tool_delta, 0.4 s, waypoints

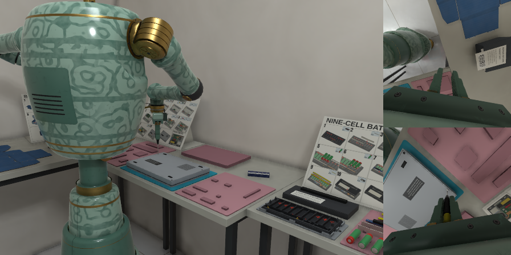R -159 389 1494, 0 100 0, -17 0 99, 14. L -585 307 1503, 0 100 1, -25 -1 97, 22. Base. Camera 506, 0 22 97, 100 -1 0

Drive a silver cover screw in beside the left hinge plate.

R500500498500500475487 L500500499500500500500 B500500500
